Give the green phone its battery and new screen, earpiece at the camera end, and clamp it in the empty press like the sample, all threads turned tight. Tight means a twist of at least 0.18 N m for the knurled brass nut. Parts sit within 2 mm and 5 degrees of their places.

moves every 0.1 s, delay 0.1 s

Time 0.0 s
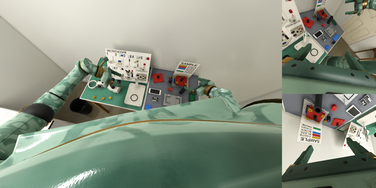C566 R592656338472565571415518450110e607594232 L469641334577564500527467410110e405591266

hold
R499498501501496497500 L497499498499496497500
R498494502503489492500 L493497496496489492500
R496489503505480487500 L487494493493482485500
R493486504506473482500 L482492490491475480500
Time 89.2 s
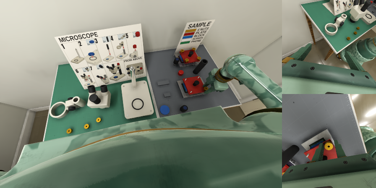C566 R597634314501600499496499400035e626576248 L350611241541567562583500444110e387556170

R500500500500445500500e498503499
R500500500500445500500
R500500500499444500500e498504499
R500499500499445500500
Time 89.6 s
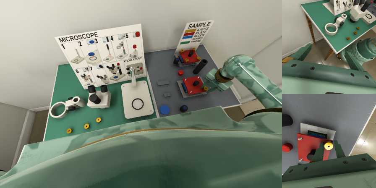C566 R597634314501600500569499428033e626577248 L350611241541567562583500444110e387556170

R500499500500445500500e498502499
R500500500500444500500
R500500499500444500500e498503499
R500500500500444500500
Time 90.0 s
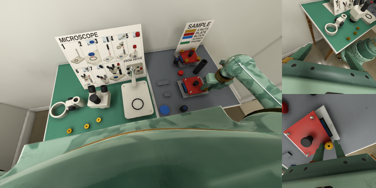C566 R597634314500600499600500503033e625579248 L350611241541567562583500444110e387556170

R500500500499444499500e498503500
R500500500499444499500
R500500499500445500500e498503499
R500499500500444500500e498504498
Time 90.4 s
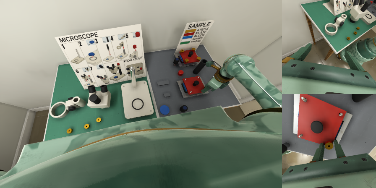C566 R597634314501600499565500576033e624580248 L350611241541567562583500444110e387556170

R500500500500444500500
R500500500500444500500e498503499
R500500500500445500500
R500499500500445500500e498503500
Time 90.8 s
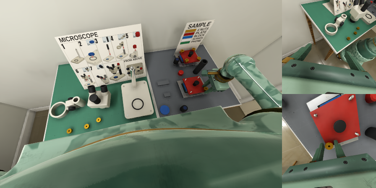C566 R597634314500600499486501599033e624581247 L350611241541567562583500444110e387556170

R500500500500444500500
R500500500500445500500e497503499
R501500500500445499500e497504499
R501499500500445499500e497504499
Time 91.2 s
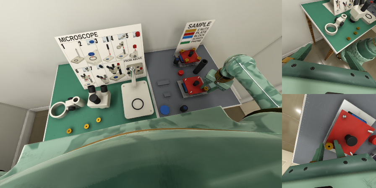C566 R597634314500600499417500556033e623582247 L350611241541567562583500444110e387556170

R500499500500445500500
R500500500499444500500e498502500
R500500499499444500500
R500500500500445500500e497504499
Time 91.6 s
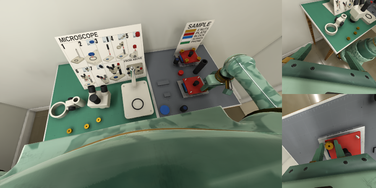C566 R597634314501600499403501476033e622583247 L350611241541567562583500444110e387556170

R500500500500448500500
R500500500500468500500
R500500500500488500500
hold
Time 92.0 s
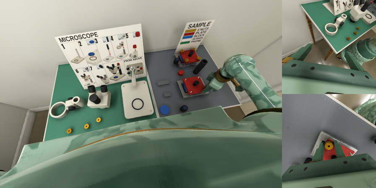C566 R597634314501600499440500420033e622583247 L350611241541567562583500444110e387556170

hold
R500499499500523500467e499501499
R500499499500544500500
R500500500500551500500e502498500
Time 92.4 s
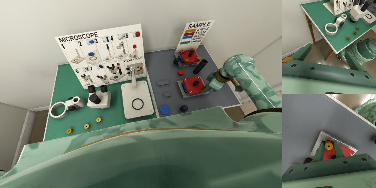C566 R597634314501600499432500427025e621584247 L350611241541567562583500444110e387556170

R500500500500552500500
R500500500501552500500e501499500
R500500500501552500500
R500500500501552500500e501499499
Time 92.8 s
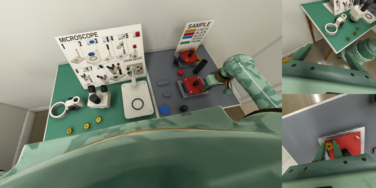C566 R597634314501600499400501495024e622582247 L350611241541567562583500444110e387556170

R500500500500552500500
R500500500500552500500e501499500
R500500500500553500500
R500500500500552500500e501499500
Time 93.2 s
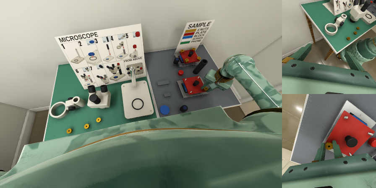C566 R597634314501600499426501567024e623581247 L350611241541567562583500444110e387556170

R500500500501552500500
R501500500501551500500e501499499
R501500499501552500500
R500500499501552500500e501499499
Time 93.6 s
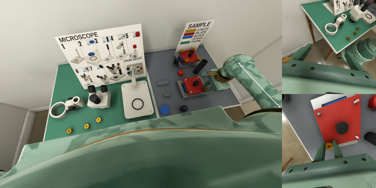C566 R597634314501600499495501600024e624580248 L350611241541567562583500444110e387556170

R500500499500552500500
R500500499500552500500e500499500
R500500499501552500500
R500500499501551500500e500499499
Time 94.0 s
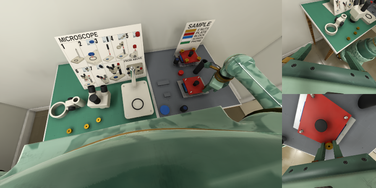C566 R597634314501600499567500574024e624580248 L350611241541567562583500444110e387556170

R500500499501551500500
R500500499500553500500e501499500
R500500499500553500500
R500500499500552500500e501499500
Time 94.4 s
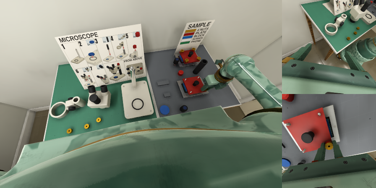C566 R597634314501600499600499506024e625579248 L350611241541567562583500444110e387556170

R500500499500551500500
R500500499501552500500e501499499
R500500499501552500500
R500499499500552500500e500500500
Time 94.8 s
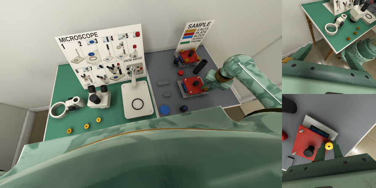C566 R597634314501600499568499426024e626577248 L350611241541567562583500444110e387556170

R500499499500552500500
R500499499501552500500
R500499499501545500510e501499499
R500499499500508500509
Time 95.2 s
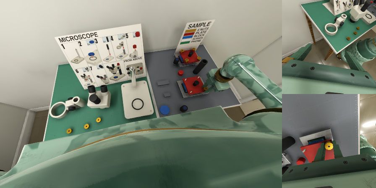C566 R597634314501600499506499400024e626577249 L350611241541567562583500444110e387556170

R500499500500468500500e498503499
R500500500500449500500
R500500500500446500500e498503499
R500500500500446500500
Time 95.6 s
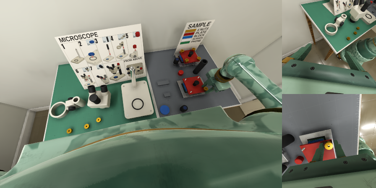C566 R597634314501600499532499405033e626577248 L350611241541567562583500444110e387556170

R500500500500446500500e498502500
R500500500499446500500e498503500
R500500500499447500500
R500500500500447500500e499501500
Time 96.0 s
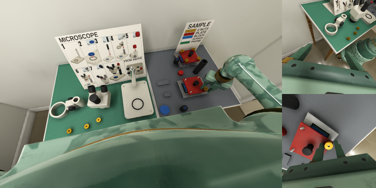C566 R597634314501600499591499458033e625579248 L350611241541567562583500444110e387556170

R500499500500446500500e498503499
R500499500500445500500
R500500500499446500500e498503500
R500500499499447499500
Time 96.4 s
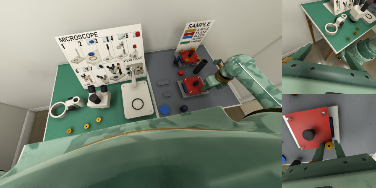C566 R597634314500600500593500537033e625579248 L350611241541567562583500444110e387556170

R500500499500446500500e498502499
R501500500500446500500
R500500500500446500500e498503499
R500500500500447500500
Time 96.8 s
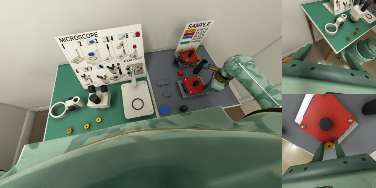C566 R597634314500600499536501593033e624580248 L350611241541567562583500444110e387556170

R500500500500450500500e498503499
R500500500500468500500
R500499500500489500500
hold
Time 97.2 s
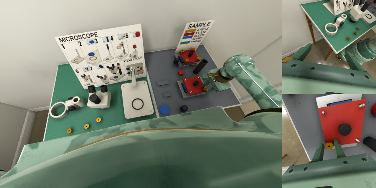C566 R597634314500600499471501596033e623581247 L350611241541567562583500444110e387556170

hold
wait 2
R500501500
hold
hold
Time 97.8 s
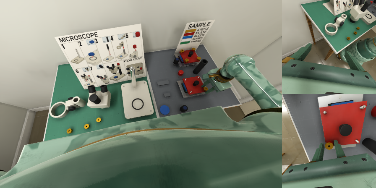C566 R597634314500600499470501595033e623581247 L350611241541567562583500444110e387556170

hold
R500500500500522500467e500500500
R500500500500543500500
R500500500500551500500e501499500
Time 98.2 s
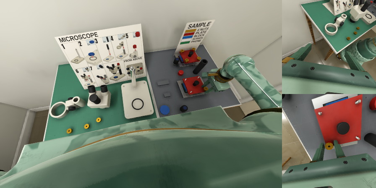C566 R597634314500600499501501600025e624580248 L350611241541567562583500444110e387556170

R500500499500551500500
R500500499500551500500e501499500
R500500499500552500500
R500500499501551500500e501498500
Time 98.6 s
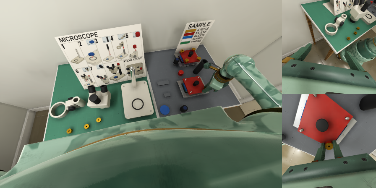C566 R597634314500600499564501577025e624580248 L350611241541567562583500444110e387556170

R500500499501552500500e500500499
R500500499500553500500
R500500499500551500500e501499500
R500500499500551500500
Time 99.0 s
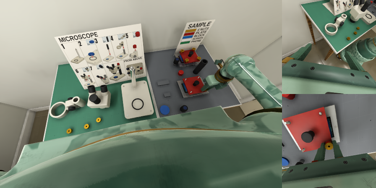C566 R597634314500600499599500510025e625579248 L350611241541567562583500444110e387556170

R500500499500552500500e500499500
R500500499500553500500
R500500499500552500500e500499500
R500500499500552500500
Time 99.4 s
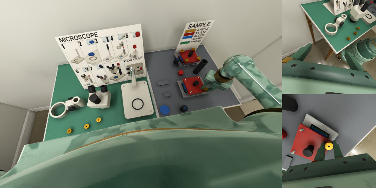C566 R597634314500600499577499437025e625578248 L350611241541567562583500444110e387556170

R500500499501551500500e500500500
R500499499501552500500
R500499499500548500500e500500500
R500499499500531500500
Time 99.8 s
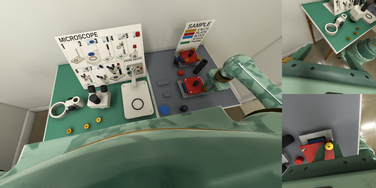C566 R597634314500600499512499401025e626577248 L350611241541567562583500444110e387556170

hold
hold
hold
R500499499500500500512
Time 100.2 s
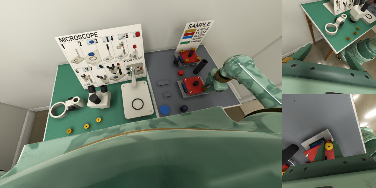C566 R597634314500600499494499400025e625578248 L350611241541567562583500444110e387556170

hold
hold
hold
R500500501
hold
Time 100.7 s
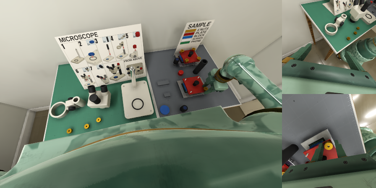C566 R597634314500600499493499400037e626578248 L350611241541567562583500444110e387556170

hold
hold
R503487500501498500500 L513502504500501500460e508512497
R507475501501494500500 L527506508501502499460e518525494
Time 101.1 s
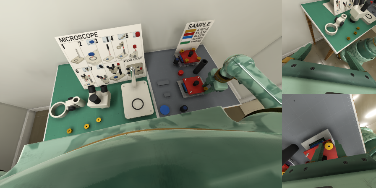C566 R597634314500600499494499400037e626578248 L351611241541567562583500444110e387556170

R520472503500484500500 L541509512502503499460e527537494
R533475505500474500500 L551511515502505499471e533543497
R540478507500469500500 L557512518502505499500e533537498
R540481507500468499500 L557512518502505498500e528524497
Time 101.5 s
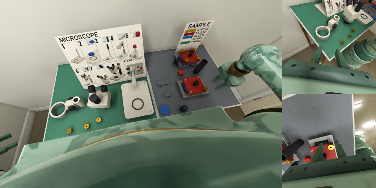C566 R607622316500600500522500403037e629572247 L370615247545565561580501440042e398571168

R536483506500470499500 L558512518502505498500e525518497
R531486505500475500500 L557512517502505498500e524516498
R523490504500482500500 L557512517502505498500e524516500
R514494503500488499500 L557512517502505498500e524516502
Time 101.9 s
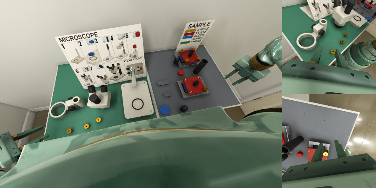C566 R622615319499600501560501420037e630571247 L395621255551562559576500434042e410580166

R507497502500494499500 L557512517502505498500
L557513517502505497500
L557513517502505497500
L556512517501505498500e524517509
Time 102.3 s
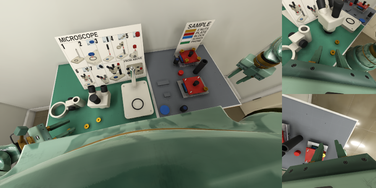C566 R624614319500600501566501425037e630570248 L420626263557558557571500429042e421587168

L550512515501505498500e525517510
L543512512501504499500e523514510
L527513507501502499500e517509507
L512514503e510505505
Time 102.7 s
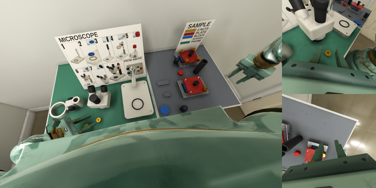C566 R624614319500600501566501425037e630570247 L440632270562556555566500425042e431594172

L503509500e504502503
Le501501501
hold
L500500500
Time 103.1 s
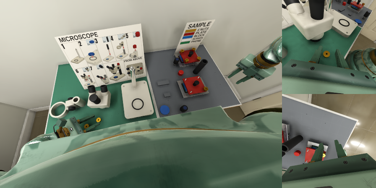C566 R624614319500600501566501425037e630570248 L442635270562556555566500425042e434596173

hold
L500500500500501500500
hold
hold
L500509502
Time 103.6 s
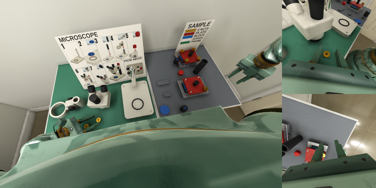C566 R624614319500600501566501425037e630570247 L442635270563556554565500424042e433596173

L500518503
L500519502e508506508
L500515501
L500508500
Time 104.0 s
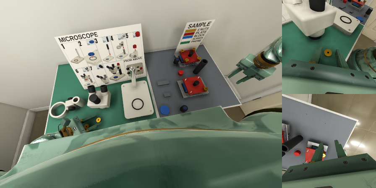C566 R624614319500600501566501425037e630570247 L442641271563556554565500424042e435598176

hold
L499500500
L500500500499499500460
L500500500500499500460
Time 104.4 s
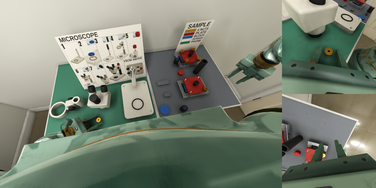C566 R624614319500600501566501425037e630570248 L442643271563556554565500424042e436598177

L500500500500500500475
hold
hold
hold
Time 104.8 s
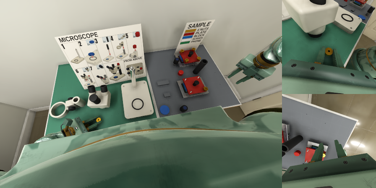C566 R624614319500600501566501425037e630570248 L442643271563556554566500425024e436598177

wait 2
L500489499
L500477499
L500466500e489493492
L500458501e486492493
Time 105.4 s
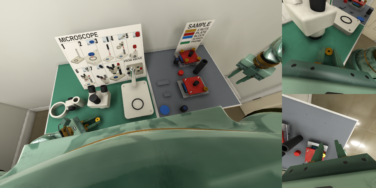C566 R624614319500600501566501425037e630570248 L442638271562556554566500425024e434597175

L501458500e484492493
L501465499e485493495
L500475500
L501483500
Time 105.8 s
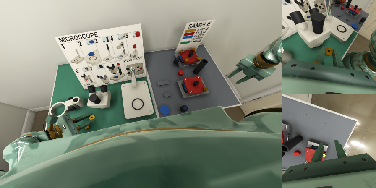C566 R624614319500600501566501425037e630570248 L442621271562557554566500425024e428593172

L500492500
hold
hold
hold
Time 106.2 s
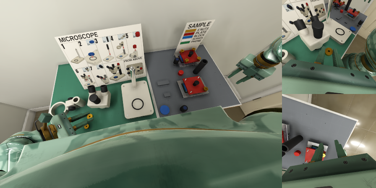C566 R624614319500600501566501425037e630570248 L442617271563556554566500425024e425592171

B500499500
B499495500
B498490500
B497485500
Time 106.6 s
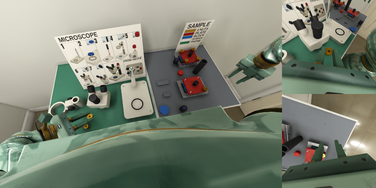C566 R624614319500600501566500425037e630570247 L442617271563556554566499425024e425592172

B496481500
B495476500
B495471500
B494467500
